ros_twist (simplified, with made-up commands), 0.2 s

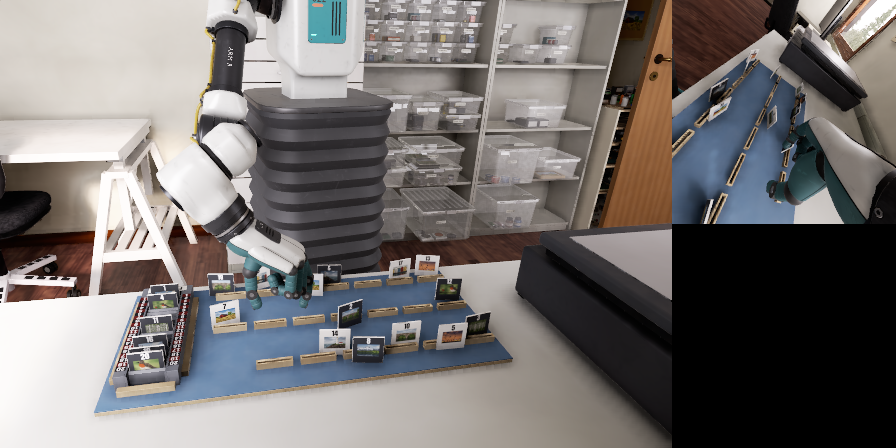R 502 -214 88, -1 0 -100, 26 97 0, 35, tips 15 12 124, 15 81 125, 7 43 74, -10 40 66, -21 39 60. Base. Camera 1065 -333 460, -86 31 -39, 33 94 2

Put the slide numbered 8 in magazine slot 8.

twist: {linear: {x: 0.162, y: 0.230, z: -0.002}, angular: {x: 0.00, y: -0.01, z: -0.15}}
gripper: {position: 0.035}
thumb: {thumb_x: 0.000, thumb_y: 0.000, thumb_z: 0.000}
index: {index_x: 0.000, index_y: 0.000, index_z: 0.000}
middle: {middle_x: 0.000, middle_y: 0.000, middle_z: 0.000}
ring: {ring_x: 0.000, ring_y: 0.000, ring_z: 0.000}
little: {little_x: 0.000, little_y: 0.000, little_z: 0.000}
cmd_vel: {linear: {x: 0.000, y: 0.000}, angular: {z: 0.00}}
